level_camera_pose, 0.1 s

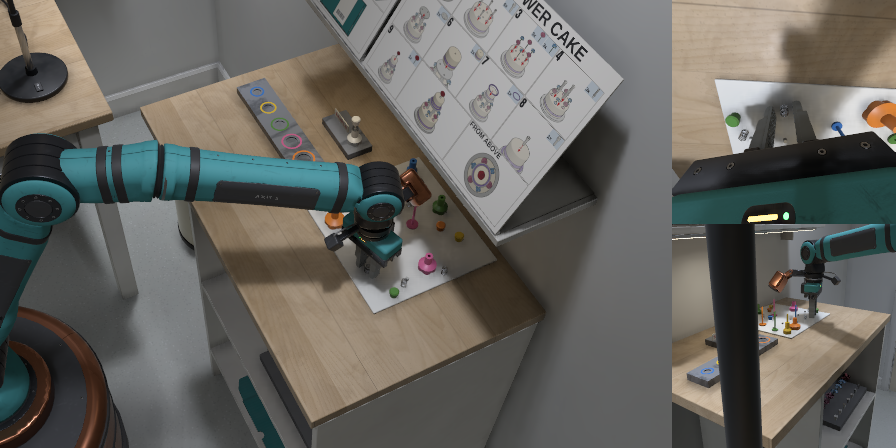R 121 1391 969, 0 100 0, -70 0 72, 25. Camera 1415, 3 79 61, 100 -4 0
R530848492500600500430500572025

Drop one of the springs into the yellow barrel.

R530848492500600500430500572000
